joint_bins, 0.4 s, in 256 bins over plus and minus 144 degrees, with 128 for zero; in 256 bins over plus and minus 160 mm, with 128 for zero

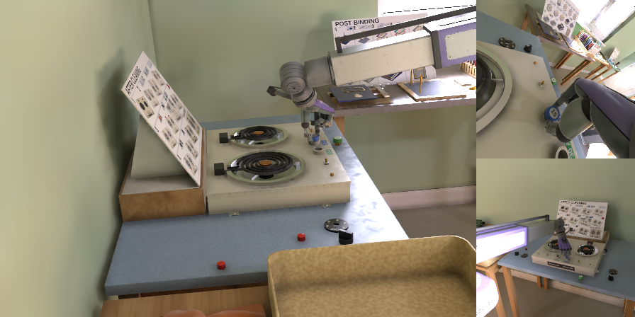R joints 1 80 224 -29 -102 127, 689 -103 84, 1 0 -100, -62 -79 -1, 7, tips 14 27 122, 16 66 123, 7 33 71, -8 28 65, -17 31 57. Torso joints 692. Base. Camera 732 1395 662, 11 -91 -39, -99 -9 -8

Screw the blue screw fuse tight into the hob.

128 128 132 129 127 130 0 128 128 128 128 128 128 128 128 128 128 128 128 128 128 128 128 128 128 128
